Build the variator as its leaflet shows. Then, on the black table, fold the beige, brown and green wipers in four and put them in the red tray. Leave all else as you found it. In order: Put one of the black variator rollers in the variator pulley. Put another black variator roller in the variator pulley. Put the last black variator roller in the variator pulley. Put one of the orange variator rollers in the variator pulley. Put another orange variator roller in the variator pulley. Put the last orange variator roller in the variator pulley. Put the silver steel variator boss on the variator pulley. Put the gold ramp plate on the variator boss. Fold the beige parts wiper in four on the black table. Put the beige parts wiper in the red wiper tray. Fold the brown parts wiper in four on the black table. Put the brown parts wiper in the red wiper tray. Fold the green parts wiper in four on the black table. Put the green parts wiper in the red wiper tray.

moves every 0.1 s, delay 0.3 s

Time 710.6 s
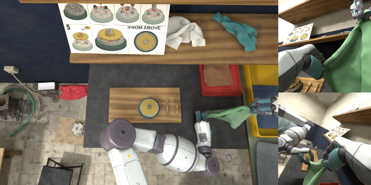C575 R630706288454589504417456534000t521550652i530568654m506567653e731650184 L588752288523567571539560431000t523448650i530430653m506433652e484694260

hold
hold
R503502497 L499498497497500501500
R506504493499501500500 L499495493493500503500e497490499
R510507487498502500500 L498492488489501505500e495484498
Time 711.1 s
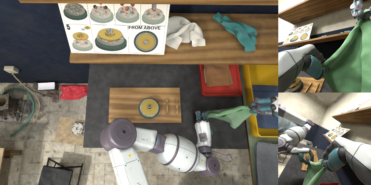C575 R630706288454589504417456534000t521550652i530568654m506567653e731651184 L588752288523567571539560430000t523448650i530430653m506433652e485692260

R513508484498503499500e512508483 L499490485486501507500e494483498
R515511483497503499500e514514481 L498490484484501508500e492484497
R514509483497503499500e512510482 L499489485483502508500e494481497
R513510484497502499500e510506483 L499490485483502507500e495482497
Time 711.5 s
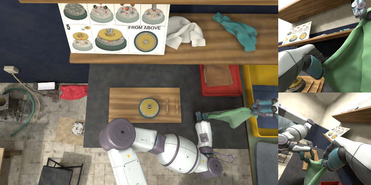C575 R631707285454589504417456536000t521550652i530568654m506567653e733651182 L587751286521573565537555425000t523448650i530430653m506433652e484689260

R511509484497502499500e510508484 L499491485483501507500e495483499
R509508484497502499500e510511484 L499490486483501507500e498483498
R509509484497503499500e509511484 L499492487483502507500
R509508485496503499500e508510485 L499491487484504502500
